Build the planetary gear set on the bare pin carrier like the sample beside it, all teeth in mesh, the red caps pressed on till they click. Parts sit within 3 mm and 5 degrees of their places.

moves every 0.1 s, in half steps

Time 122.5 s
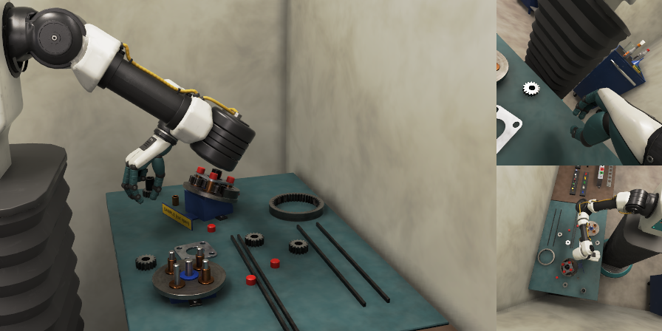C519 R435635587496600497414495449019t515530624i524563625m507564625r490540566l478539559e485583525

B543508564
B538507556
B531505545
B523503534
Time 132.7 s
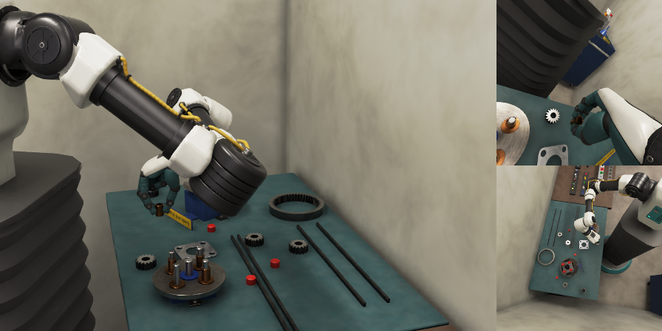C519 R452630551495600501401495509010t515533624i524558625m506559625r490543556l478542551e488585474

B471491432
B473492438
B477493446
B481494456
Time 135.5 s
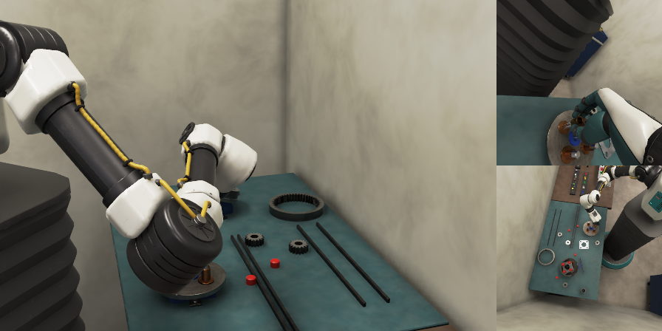C519 R463636514495600502406495534010t514533624i523557625m506559625r490543556l478542551e474590431

R498500504500498500500
R498504504498498499500
R498506504
R497508503
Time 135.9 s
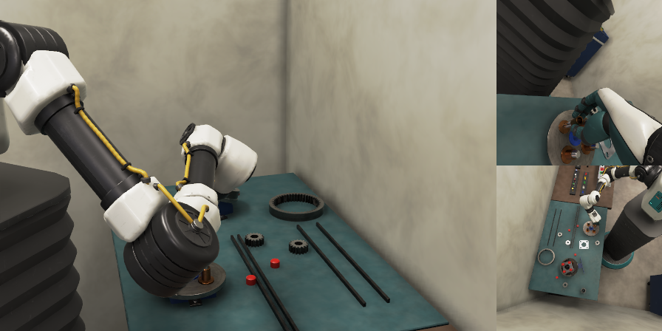C519 R463637514496600501406495533010t514533624i523557625m506559625r490543556l478542551e472592432

R499510502
R499510502
R499506502
hold
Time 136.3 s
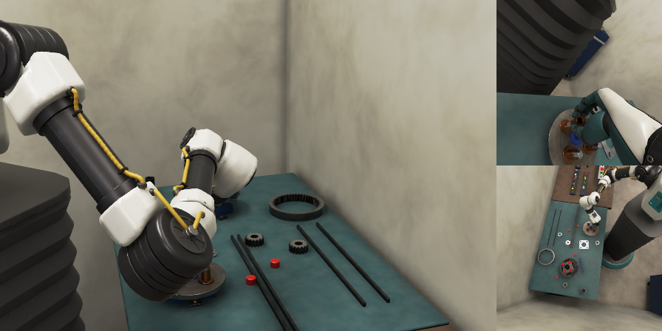C519 R463639514495600501406495533010t514533624i523557625m506559625r490543556l478542551e470594432

hold
hold
R497510501t502512497
R497524501
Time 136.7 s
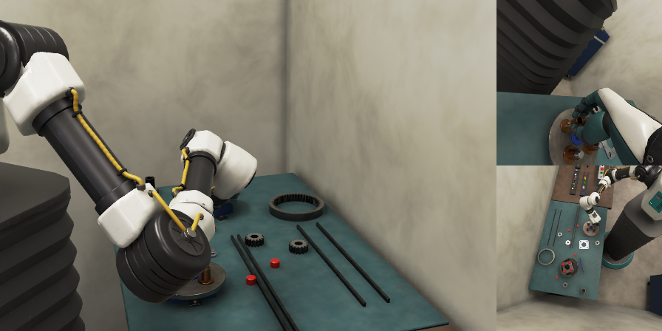C519 R463640514496600501406495533010t514533624i523557625m506559625r490543556l478542551e470595433

R499536502
R499536502
R499530502
R497522501
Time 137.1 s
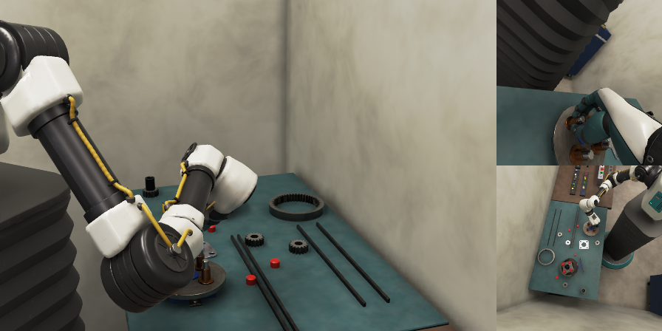C519 R463647514495600501406495533010t515533624i524558625m506559625r490543556l478542551e464600434

R499512502
hold
Rt501513496i499493498
Rt502515495i499492497m500493497
Rt502517494m500492497
Rt501508497i499496498m500496498
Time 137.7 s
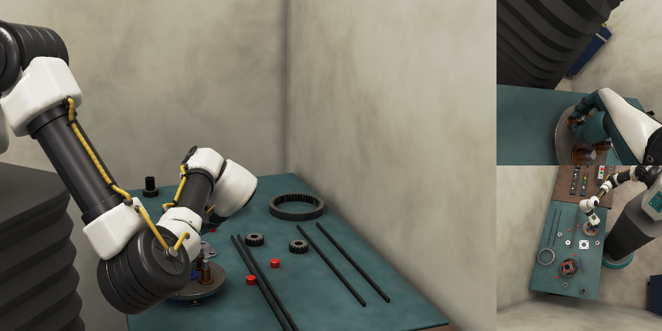C519 R463648514496600501406495533009t515534624i524557625m506559625r490543556l478542551e463601435

Rt500499500i499500500m499500500
Rt500497500i499503500m500502500
Rt500497500i500504500m500503500
Rm500503500
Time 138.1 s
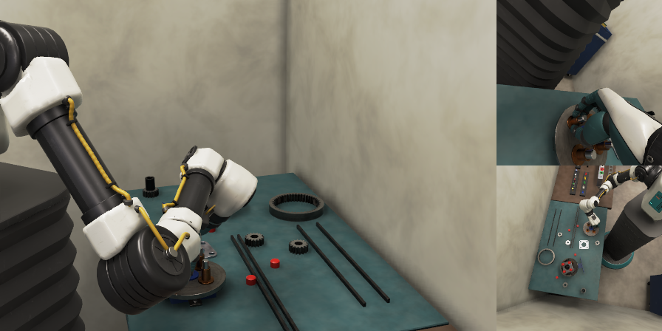C519 R463648514496600501406495533015t515531624i524560625m506561625r490543556l478542551e463601435

hold
R497490501i500502500m500501500r500499502l500499501
R497476501r500497503l500499504
R499460502r500499505l500499503
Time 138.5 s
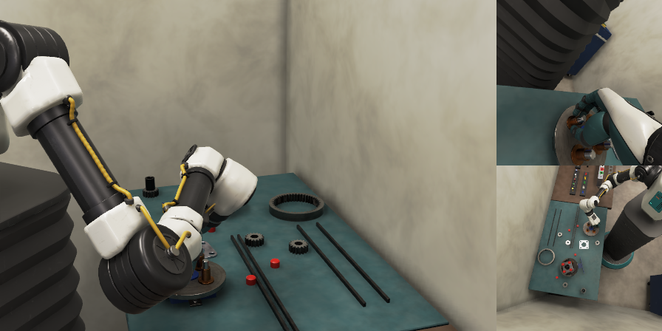C519 R463647514496600501406496533018t515530624i524563625m506563625r490542558l478541553e464600434

R499448502m500501500r500499503l501499505
R498446504r500500502l500500503
R497450501r500500502l500500503
R497462503r500500502l500500502
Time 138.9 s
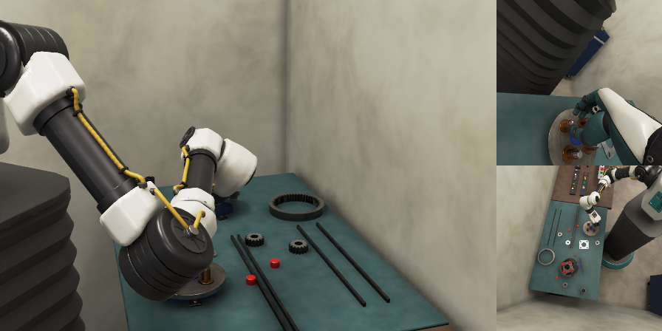C519 R463638514496600501406496533019t515530624i524563625m506564625r490541561l478540557e472593432

Rr500500502
Rr500500502
Rr500500502l501500501
Rr500500502
R499494502t500493500i500508500m500507500l501499501
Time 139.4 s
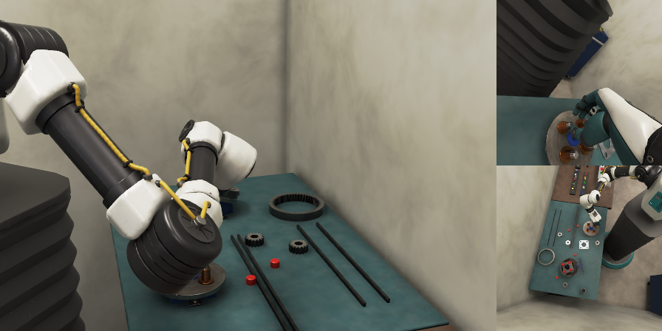C519 R463635514496600501406495533019t515530624i524563625m506564625r490541565l479540559e474591432

R501478507500504500500t500484500i500516500m500515500r500499501
R508462517500508500500
R520456538500514500500t500491500
R534464560501518498500
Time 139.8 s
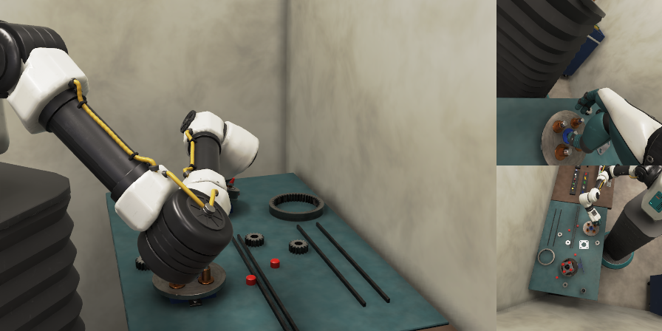C519 R465630517496600501407496537048t515515624i524579625m506578625r490540566l479539560e478588433

R546484581500526500500
R554500593500534500500
R551514590500540500500
R546518581499542497500
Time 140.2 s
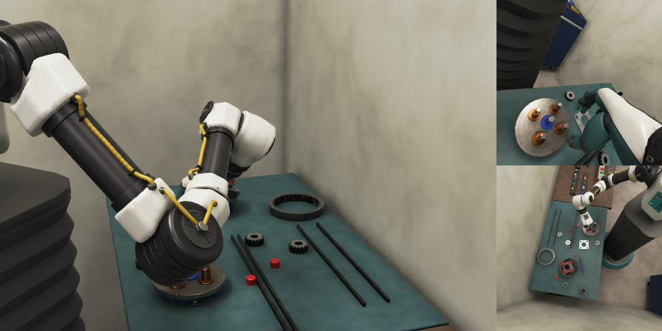C519 R475629533496600502417495555050t515514624i524579625m506579625r490540566l479539560e472599449

R542522572499542497500
R541522568500542496500
R540522567502542496500
R541522568501542498500
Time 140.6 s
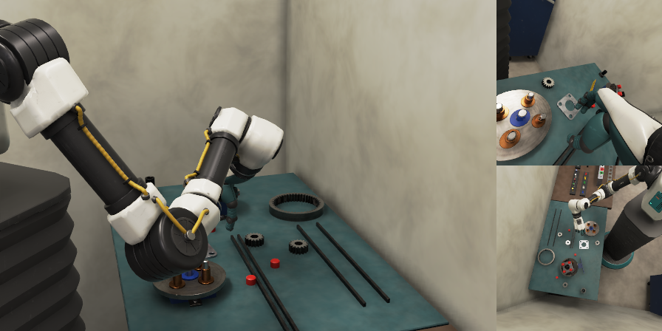C519 R483634546497600503435496576050t515514624i524579625m506579625r490540566l479539560e466605461

R543524573501544498500
R547528579499542497500
R548530582499538497500
R549530580499532497500
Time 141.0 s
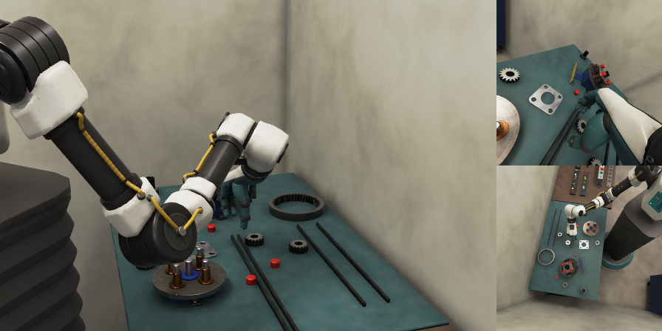C519 R492639561498600503458497591050t515514624i524579625m506579625r490540566l479539560e461607476

R542532570500526496500
R535532558502520496500
R525532540502514496500
R518530524501510498500
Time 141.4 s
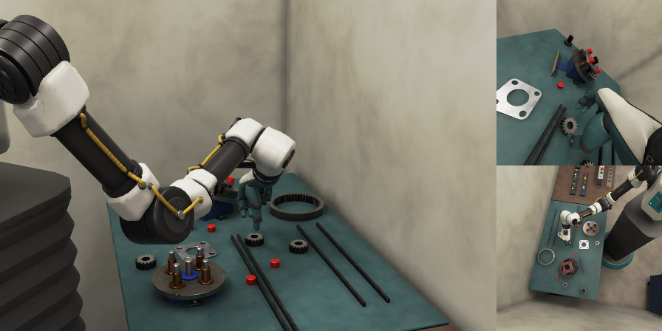C519 R499645573499600503471497596050t515514624i524579625m506579625r490540566l479539560e459605489

R507518510
hold
R498498499
hold
hold
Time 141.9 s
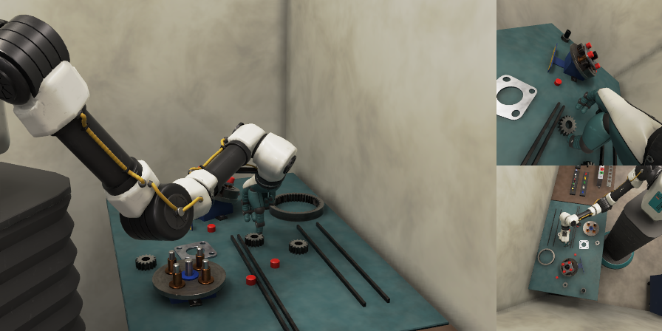C519 R501648574499600503473497596050t515514624i524579625m506579625r490540566l479539560e459605490

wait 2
R497496497
hold
R497496497
hold
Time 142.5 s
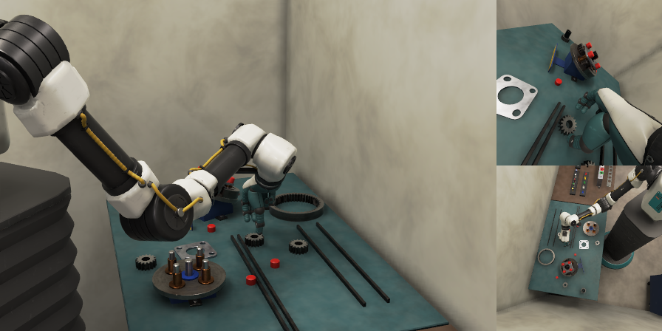C519 R500648574499600503473497596050t515514624i524579625m506579625r490540566l479539560e459605490

hold
R496512498
R495528496498500499500
R495536496
R496530498
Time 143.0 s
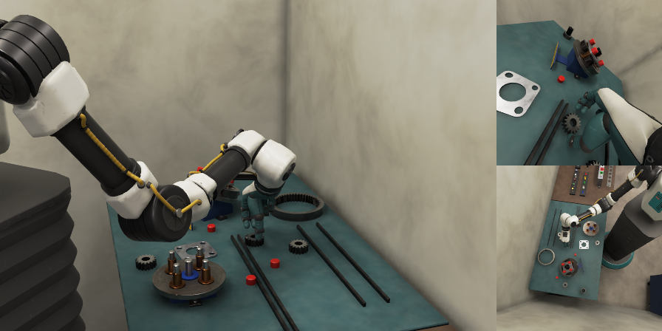C519 R500653574499600502473498596050t515514624i524579625m506579625r490540566l479539560e458605490

R496522498
R496514498
R498506499
hold
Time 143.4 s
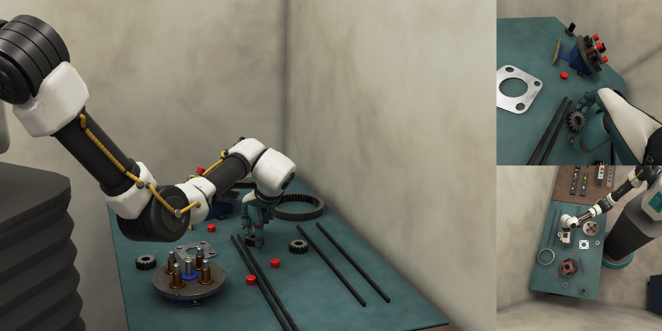C519 R500657573500600502473498596050t515514624i524579625m506579625r490540566l479539560e457605490

hold
hold
Rt500506500i500495500m500495500
hold
hold
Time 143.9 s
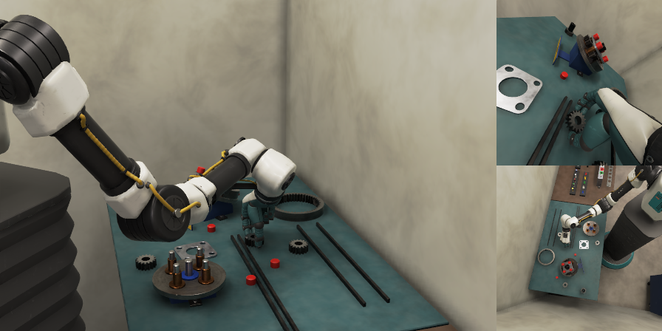C519 R500657574500600502473498596041t515519624i524575625m506575625r490540566l479539560e457605491

Rt500504500i500496500m500495500
Ri500496500
Rt500498500i500499500m500501500
Rt501505499i499499500m500498499l500500499
Rt501513498i499496500m500495499r500500497l500500498
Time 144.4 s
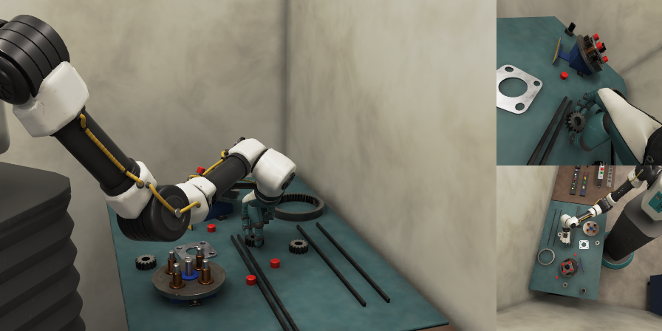C519 R500657574500600502473498596039t515520624i524573625m506573625r490540566l479539559e457605491

R496494498t502516497i499494499m500493498l501500497
R496482498t501515497i499493499m500493498r500500497
R495466497500498500500t501515497i499491498m500491498r500500497l501501497
R489448486501494498500r500500497
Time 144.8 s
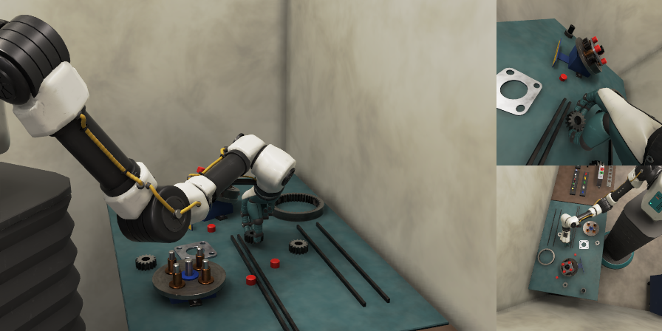C519 R500653573500600502472498596035t515522624i524572625m506572625r490540561l479539556e458605490

R479438470501490498500r500500497l500500498
R463438446500484500500t501516496r500500497l500500498
R452444427499478502500
R444452412499472502500r500501498l500501498
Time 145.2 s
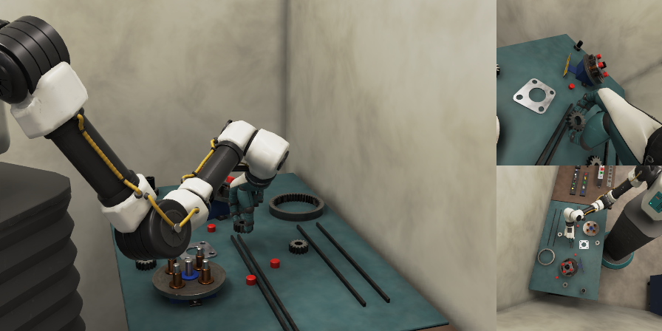C519 R493643563500600502462498592035t515522624i524572625m506572625r490540558l479540553e459608480

R441458409500466500500
R441464409499462502500
R445466415499458502500r499501499l500501499
R446468418499458502500
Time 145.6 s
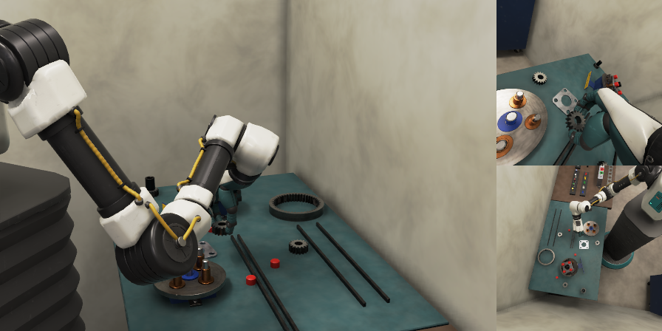C519 R482636546499600502440498580035t515522624i524572625m506572625r490541557l478541552e463607461

R447468420499458502500
R445468415497458501500t500516497r500502499l500501499
R442470411497460501500
R442476411499466502500
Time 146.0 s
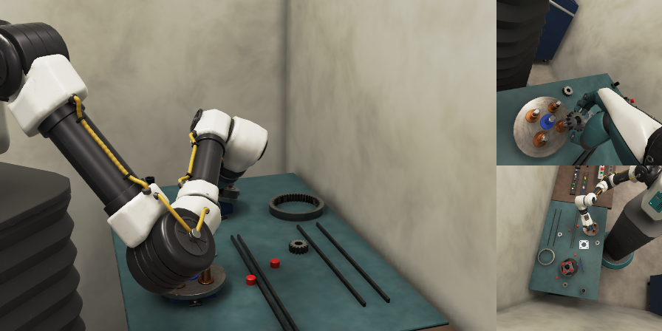C519 R472631529499600501421499561035t515522624i524572625m506572625r490543556l478542551e470599444

R445486415499472502500
R452500427499480502500
R462514443499486502500
R474526466499490502500
